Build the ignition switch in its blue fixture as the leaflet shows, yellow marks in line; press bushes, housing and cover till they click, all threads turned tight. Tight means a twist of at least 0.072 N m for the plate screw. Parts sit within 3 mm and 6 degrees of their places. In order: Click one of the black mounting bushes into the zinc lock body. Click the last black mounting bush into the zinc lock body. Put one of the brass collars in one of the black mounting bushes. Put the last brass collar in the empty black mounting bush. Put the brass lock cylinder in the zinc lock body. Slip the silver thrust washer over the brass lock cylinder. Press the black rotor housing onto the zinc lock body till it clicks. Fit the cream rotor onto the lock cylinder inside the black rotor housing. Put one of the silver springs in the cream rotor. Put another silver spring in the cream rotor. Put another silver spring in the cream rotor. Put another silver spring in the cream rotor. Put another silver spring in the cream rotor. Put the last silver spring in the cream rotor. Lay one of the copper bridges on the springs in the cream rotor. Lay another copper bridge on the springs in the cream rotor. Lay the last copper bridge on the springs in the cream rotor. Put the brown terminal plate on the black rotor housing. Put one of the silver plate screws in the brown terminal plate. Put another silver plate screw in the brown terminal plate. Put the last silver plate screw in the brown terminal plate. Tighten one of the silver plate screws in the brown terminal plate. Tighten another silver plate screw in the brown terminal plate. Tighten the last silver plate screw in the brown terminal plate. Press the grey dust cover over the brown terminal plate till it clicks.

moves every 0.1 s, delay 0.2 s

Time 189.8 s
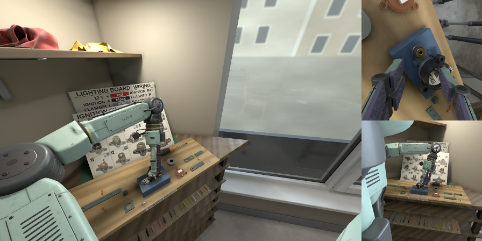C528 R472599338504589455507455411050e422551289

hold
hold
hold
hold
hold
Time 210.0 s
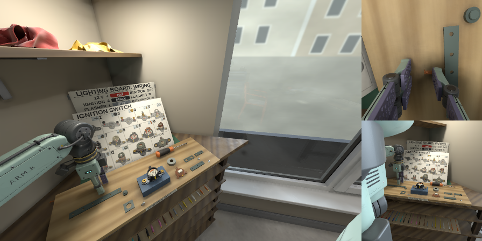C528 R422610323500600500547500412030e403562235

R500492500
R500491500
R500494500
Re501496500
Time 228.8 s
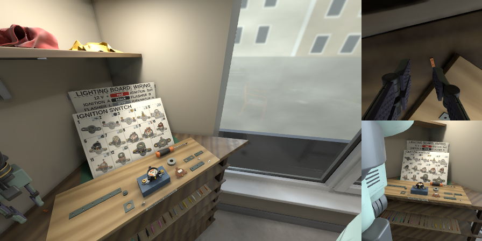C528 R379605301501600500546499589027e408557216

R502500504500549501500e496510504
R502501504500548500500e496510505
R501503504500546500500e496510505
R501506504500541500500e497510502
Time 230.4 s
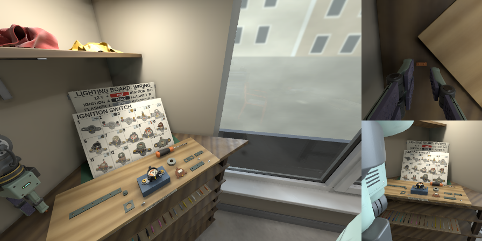C528 R380610304500600500599500487023e405567219

R500510500
R500507500
R500504500
hold
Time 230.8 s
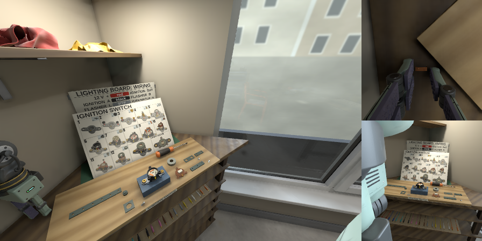C528 R380615304500600500599500487023e405570218

hold
R500500500500500500493
hold
hold
hold
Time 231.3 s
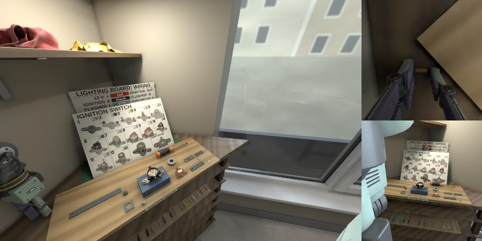C528 R380616304500600500599500487023e405570218

hold
hold
R500490500
R501479500e502487502
R503468501500501500500e504476503
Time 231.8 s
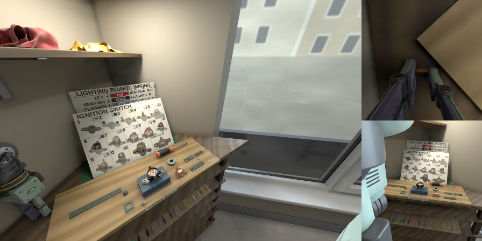C528 R380616304500600500599500487017e405570218

R508462502500504500500e508465502
R523460507500510500500e508467504
R540461511500517500500e506475507
R553468515500522500500e503484510
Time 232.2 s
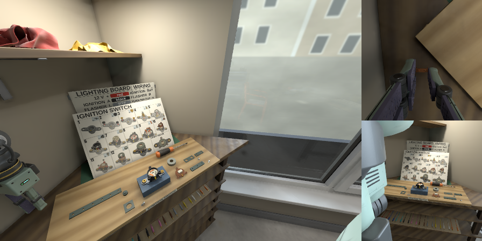C528 R382602304500600500599500483017e407558220

R560476517500525500500e501489514
R563488518500526500500e499494516
R563496518500526499500e498496520
R562500518500526499500e497498524
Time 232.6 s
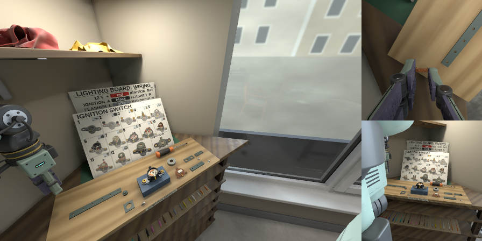C528 R401591310499600500591501458017e408553223

R561501518500526499500e497499528
R563501518500526499500e497499534
R563501518500526499500e499497538
R562500518500526499500e501497542
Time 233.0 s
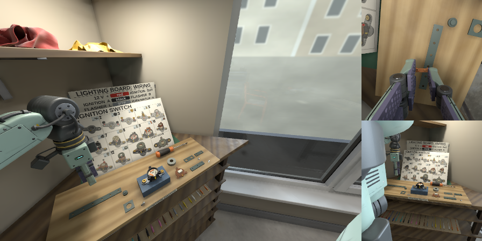C528 R426589317499600500570501428017e407552232

R562500518500527499500e504496546
R560500517500525499500e507496547
R558501516500524499500e508502551
R548502514500520499500e508506545
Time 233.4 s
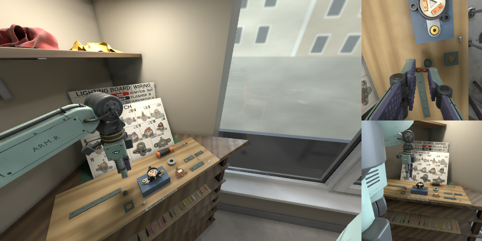C528 R452590324499600500538500408017e408550248

R534502510500514499500
R517501505500507499500
hold
hold
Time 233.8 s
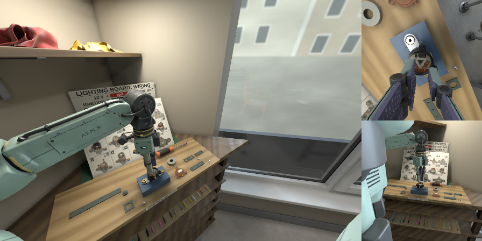C528 R471590330500600499511499401017e411550266

R500500500501500500500
hold
R500500500
R500501500
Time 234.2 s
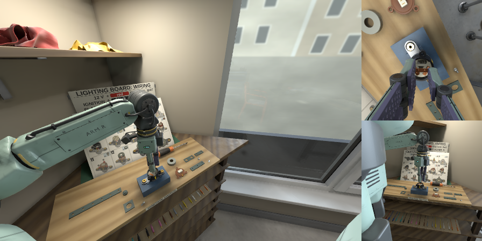C528 R473590330500600500509500400017e412550267

R500504501500499499500
R500508501500498499500
R500510500
R500510500
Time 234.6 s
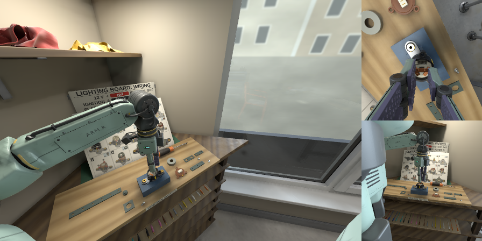C528 R473590330500600500509500400017e411551267

R500507500
R500504500
hold
R500501500
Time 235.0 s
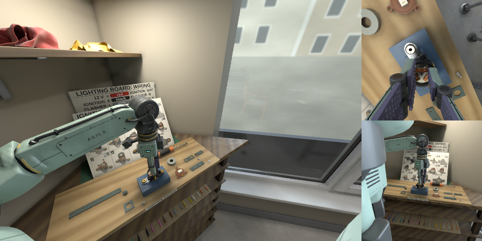C528 R473594330501600500510500401017e411553267

hold
hold
hold
R500499500499500501500
R500499500499500502500
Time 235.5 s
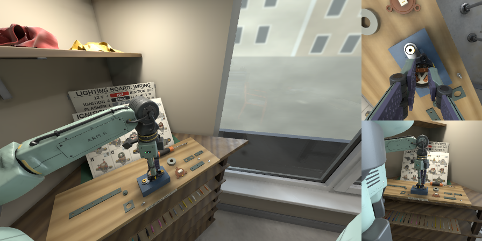C528 R473595330501600500510500401017e410553267

R500499500
hold
hold
hold
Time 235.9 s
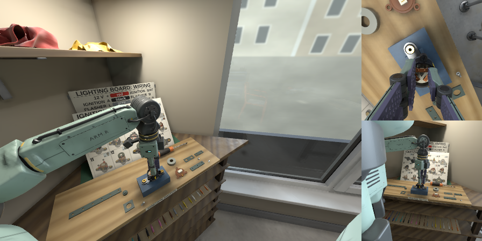C528 R473594330499600499510499401017e411552268

hold
hold
hold
R500500500499500500500
R500501500
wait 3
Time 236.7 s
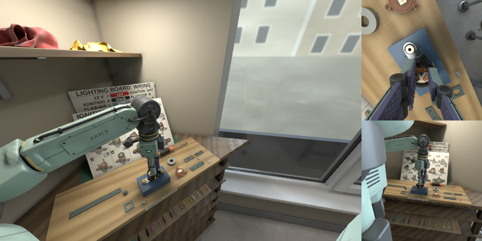C528 R473595330499600498510499401017e411552268

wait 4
R500500500500500500503
hold
R500498500
R500493500501500499500
R500490500
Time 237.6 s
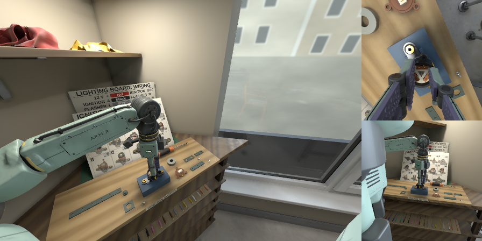C528 R473595330499600498510499401020e411552269

R500489500e501493497
R500490500
R501492500
R500495500
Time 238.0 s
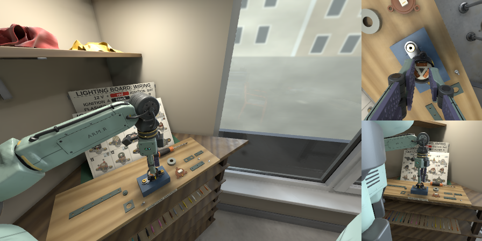C528 R473591330500600499510499401020e411551268

R500497501501500500500
hold
hold
hold
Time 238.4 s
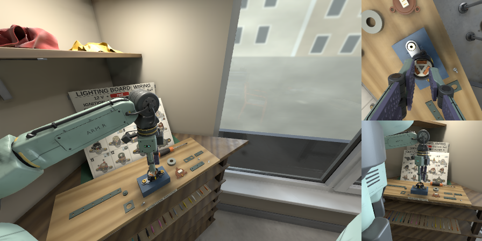C528 R473589330500600500510500401020e412550268

R498499501500496500500
R496497504500490500520
R493497507500483500500
R491498510500478500500e504489495
